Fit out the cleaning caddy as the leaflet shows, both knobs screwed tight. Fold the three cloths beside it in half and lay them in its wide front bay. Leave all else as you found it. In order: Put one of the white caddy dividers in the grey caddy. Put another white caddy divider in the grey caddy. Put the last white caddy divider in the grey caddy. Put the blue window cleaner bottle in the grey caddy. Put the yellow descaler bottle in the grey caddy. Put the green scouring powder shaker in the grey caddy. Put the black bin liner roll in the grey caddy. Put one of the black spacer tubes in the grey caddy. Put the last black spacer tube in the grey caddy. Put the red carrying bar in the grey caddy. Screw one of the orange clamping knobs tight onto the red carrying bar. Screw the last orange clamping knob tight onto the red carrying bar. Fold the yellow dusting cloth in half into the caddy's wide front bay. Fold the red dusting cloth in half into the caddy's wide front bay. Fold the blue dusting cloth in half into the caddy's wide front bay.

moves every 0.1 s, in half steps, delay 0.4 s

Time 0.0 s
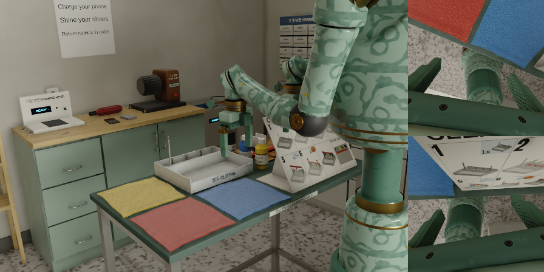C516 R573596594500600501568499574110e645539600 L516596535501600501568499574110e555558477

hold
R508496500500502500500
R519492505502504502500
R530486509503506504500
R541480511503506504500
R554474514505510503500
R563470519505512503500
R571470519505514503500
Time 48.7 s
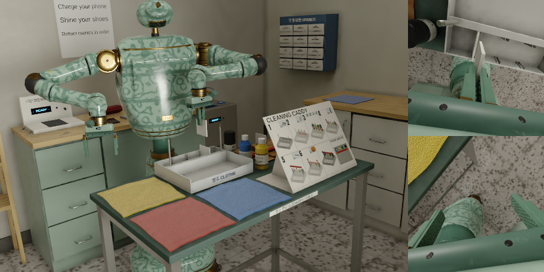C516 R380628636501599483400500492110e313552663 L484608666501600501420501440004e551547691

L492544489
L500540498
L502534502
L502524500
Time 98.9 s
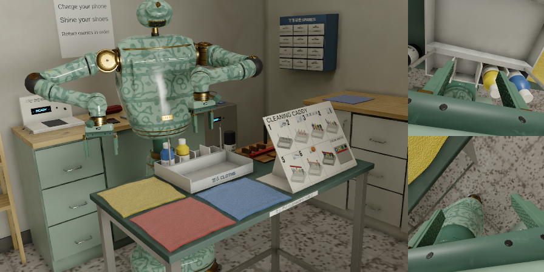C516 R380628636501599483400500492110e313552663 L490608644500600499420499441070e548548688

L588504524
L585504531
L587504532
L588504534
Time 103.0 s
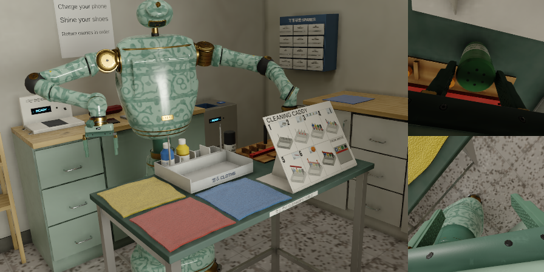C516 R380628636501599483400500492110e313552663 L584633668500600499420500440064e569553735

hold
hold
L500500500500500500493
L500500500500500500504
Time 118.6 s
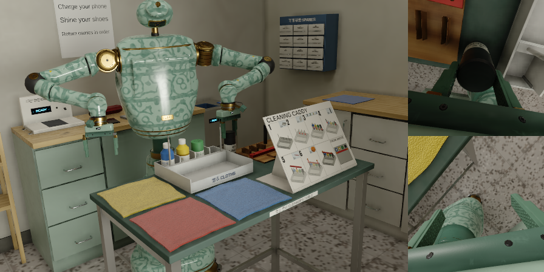C516 R380628636501599483400500492110e313552663 L517629688500600500420500440055e569553735

L500486500
L500470500
L498454500
L498444502
L498442500
L500446500
L500456498
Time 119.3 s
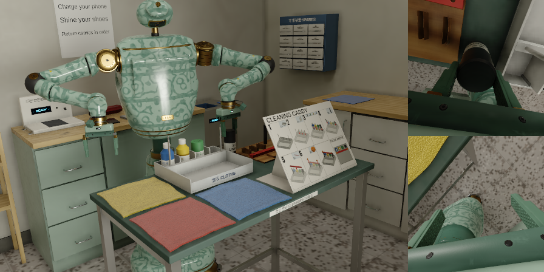C516 R380628636501599483400500492110e313552663 L517626688500600500420500441055e569552736

L495462497500500498500
L491472496
L486480490
L479488486
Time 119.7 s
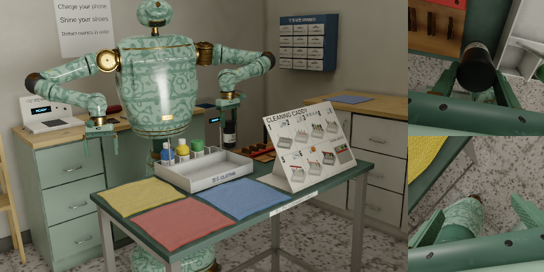C516 R380628636501599483400500492110e313552663 L517615689500600500420500440055e570547737

L470494481
L460496473
L451498468
L449498467
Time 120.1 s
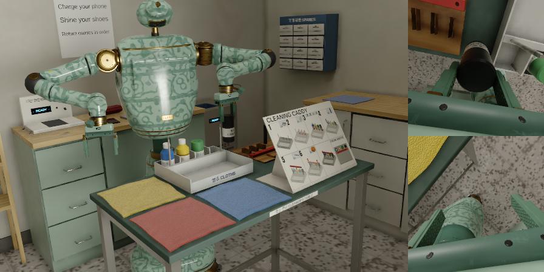C516 R380628636501599483400500492110e313552663 L516608687501600500420500440055e570544734

L451498468
L458498471
L463500476
L472502483
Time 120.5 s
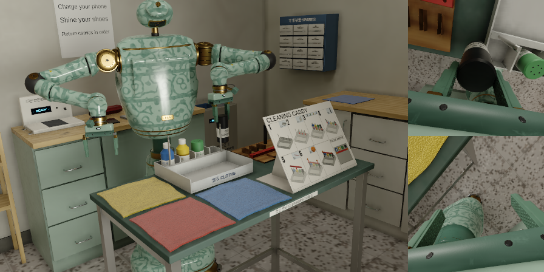C516 R380628636501599483400500492110e313552663 L508608682501600500420501440055e568546721

L480504490
L489510494
L493516497
L498516498
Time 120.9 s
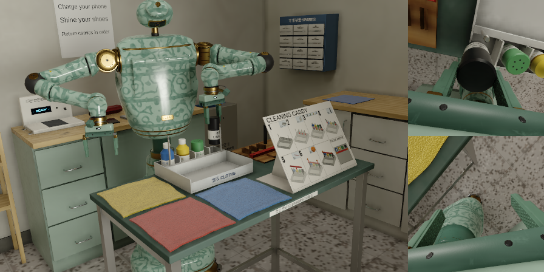C516 R380628636501599483400500492110e313552663 L498608676501600500420501440055e563546708

L500512500
hold
hold
hold
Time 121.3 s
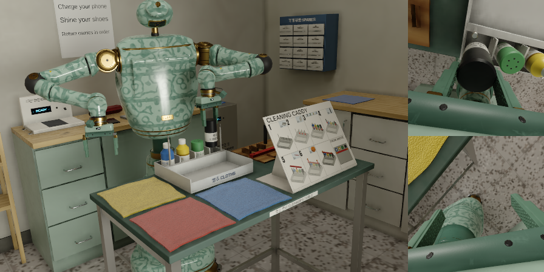C516 R380628636501599483400500492110e313552663 L495610674501600500420501440055e561548705

hold
L500500500
L500502500
L500504500
L500506502
L500508502
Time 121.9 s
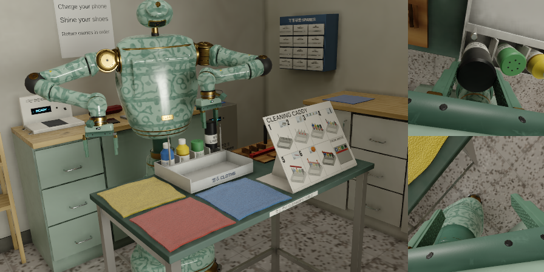C516 R380628636501599483400500492110e313552663 L495612674501600500420500441055e560549705

L500510500
L500512500
L500510500
L500510502
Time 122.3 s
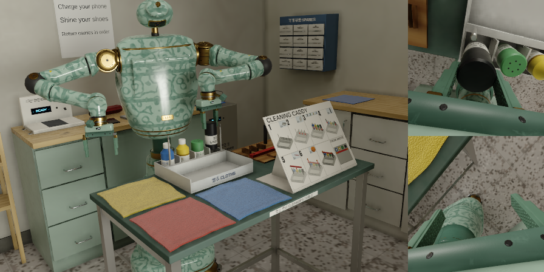C516 R380628636501599483400500492110e313552663 L495613674501600500420500440055e560550705

L500510500
L500510500
L500510502
L500510502
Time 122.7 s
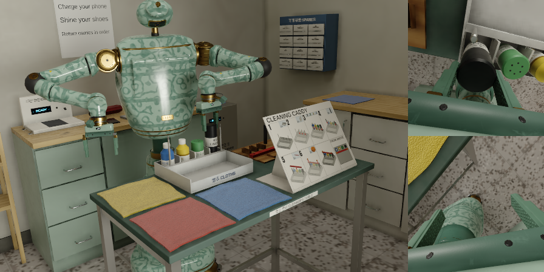C516 R380628636501599483400500492110e313552663 L495616674501600500420500440055e560552705

L500510500
L498510500
L498510500
L500512502
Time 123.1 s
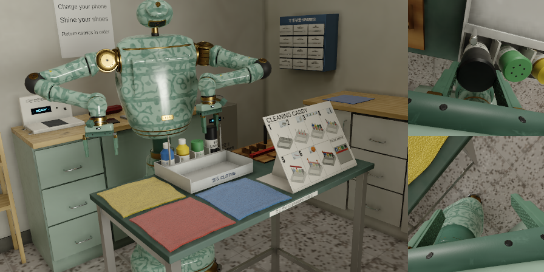C516 R380628636501599483400500492110e313552663 L496618674501600500420500441055e560553706

L500512502
L500510500
L500510500
L500510500
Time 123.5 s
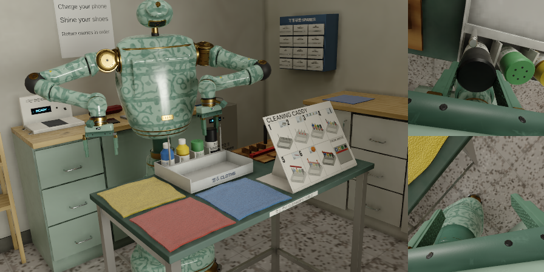C516 R380628636501599483400500492110e313552663 L495620674501600500420500440055e560555706

L500510502
L500510500
L500510500
L498510500
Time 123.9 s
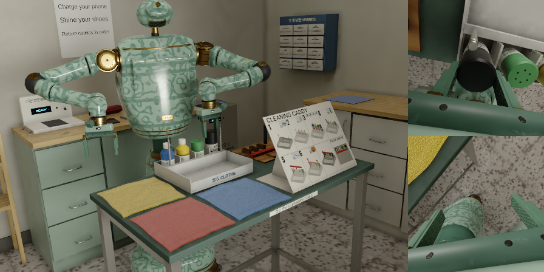C516 R380628636501599483400500492110e313552663 L495623674501600500420500441055e559557706

L498510502
L500510502
L500498500
hold
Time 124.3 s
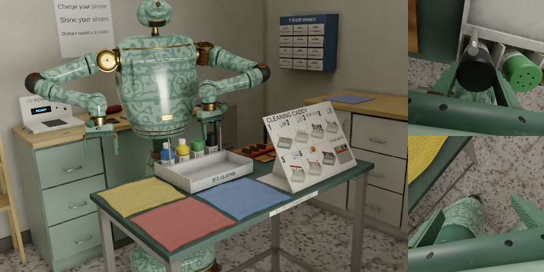C516 R380628636501599483400500492110e313552663 L496626674501600500420500440055e559558707

hold
hold
hold
hold
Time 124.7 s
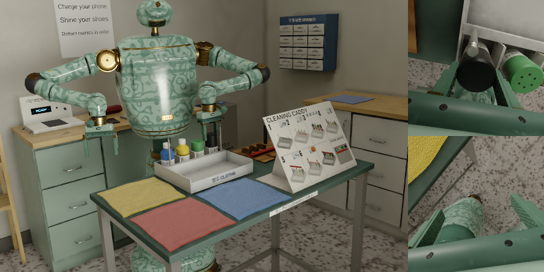C516 R380628636501599483400500492110e313552663 L495626674500600500420500440055e559559707

L500500502500500500513
hold
hold
hold
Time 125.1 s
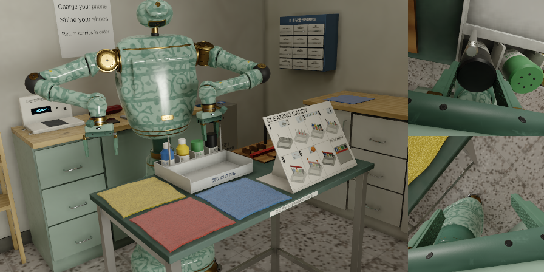C516 R380628636501599483400500492110e313552663 L495626674501600500420500440055e559559707

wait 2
L500486500
L500472500
L500462500500500502500
L500460500
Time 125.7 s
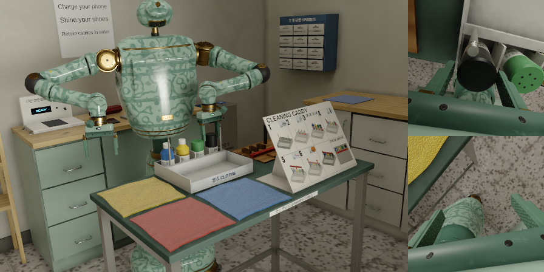C516 R380628636501599483400500492110e313552663 L495626674501600500420500440068e559559707

L504466501
L509474504500498500493
L516480507
L521486512500500500493
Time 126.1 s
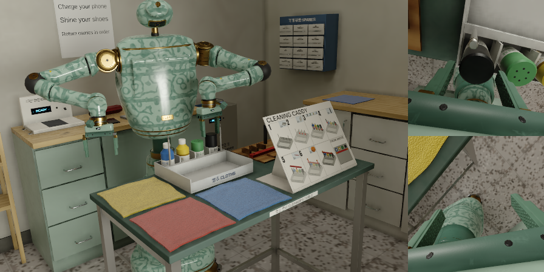C516 R380628636501599483400500492110e313552663 L495620674500600500420500440068e560556706

L530492517
L539496521500500500496
L550498529
L562500535
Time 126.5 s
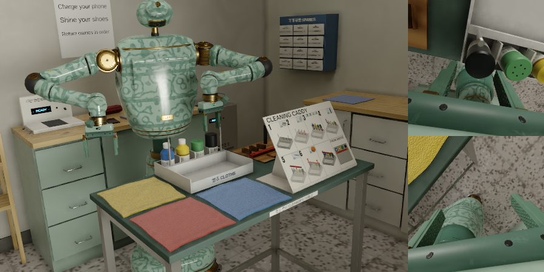C516 R380628636501599483400500492110e313552663 L498615675500600500420499440054e562551708

L571500540502500500500
L575502543
L578502544
L578500548500500500493
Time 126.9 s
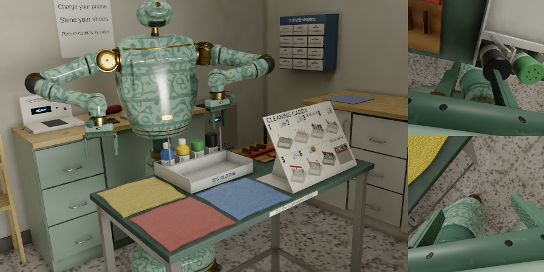C516 R380628636502599483400500492110e313552663 L507615680499600499420499440050e566549718

L575500553
L574502557500500498497
L570504560
L567504563502500500500
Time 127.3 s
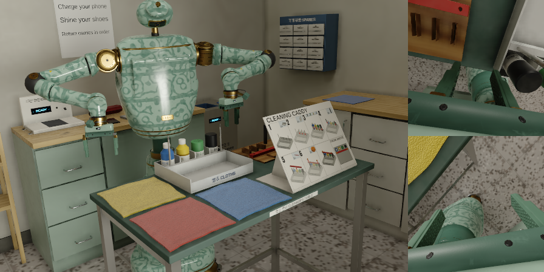C516 R380628636502599483400500492110e313552663 L523615689499600500420499440049e571546739

L565504563
L563504563
L560504562
L556504559
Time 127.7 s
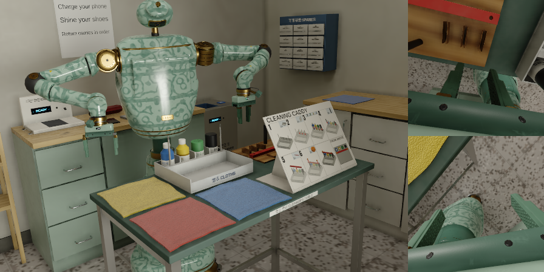C516 R380628636501599483400500492110e313552663 L538615700499600499420499440040e569539761

L551502554e470482548
L545502546e473488542
L540502541e477492531
L533504536
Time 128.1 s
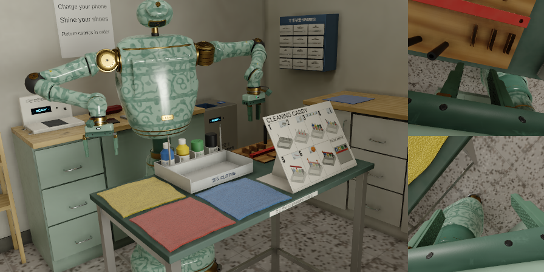C516 R380628636501599483400500492110e313552663 L552616713499600500420499440040e563533777

L526508528
L521512523
L515518515
L510524512
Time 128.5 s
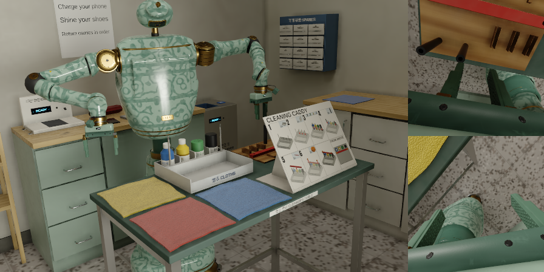C516 R380628636501598483400500492110e313552663 L561617722499600500420499440040e558529786

L507532507
L503540504
L500544500
L500544500
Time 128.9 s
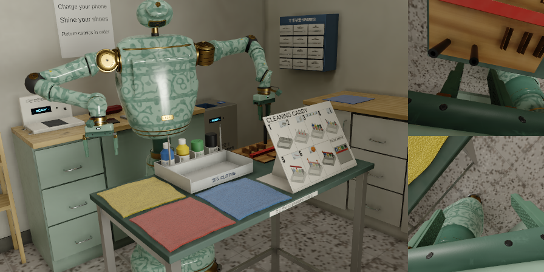C516 R380628636501599483400500492110e313552663 L565620727499600500420499440040e556528789

L500538500
L500532500
L500522500
L500514500
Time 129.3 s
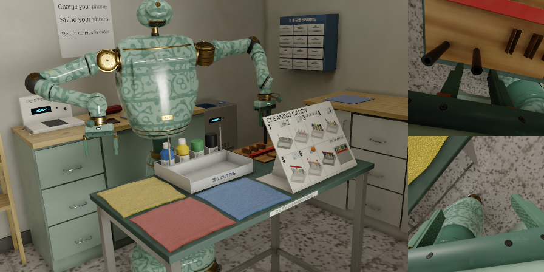C516 R380628636501599483400500492110e313552663 L566629727499600500420499440040e558530785

hold
L500502502
hold
hold
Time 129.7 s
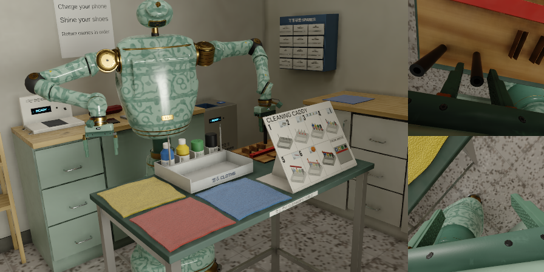C516 R380628636501599483400500492110e313552663 L566635727499600500420499440040e561532782

L500500500500500500460
hold
hold
L500498500
hold
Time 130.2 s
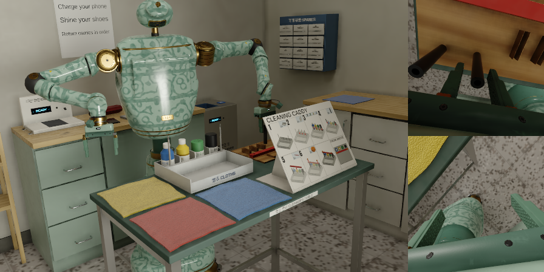C516 R380628636501599483400500492110e313552663 L566636727500600500420500440040e561532781

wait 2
L500486500
L500470500
L498452500e482492526
L498440500e478490533
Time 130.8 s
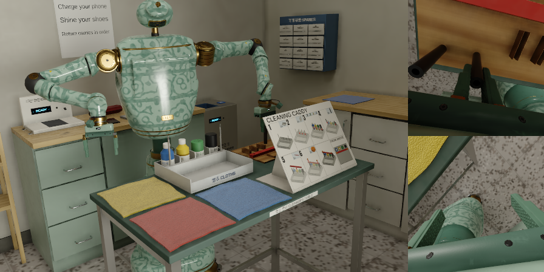C516 R380628636501599483400500492110e313552663 L566636727499600500420500440017e561532781

L498434500
L498436498
L497440494502500500500
L494444489
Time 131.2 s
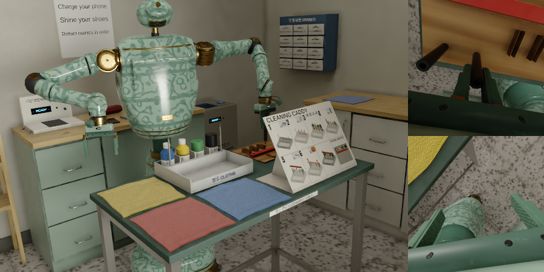C516 R380628636501599483400500492110e313552663 L566630727500600500420500440017e559531784

L488450482
L483456475500500500500
L479460465
L476462458e517508481
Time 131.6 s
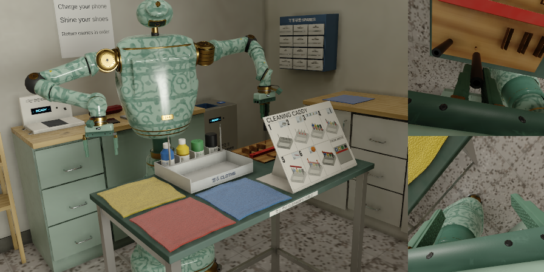C516 R380628636501599483400500492110e313552663 L566617727500600500420500440017e555527790

L470460447e525516469
L464454438
L459450432
L458450430
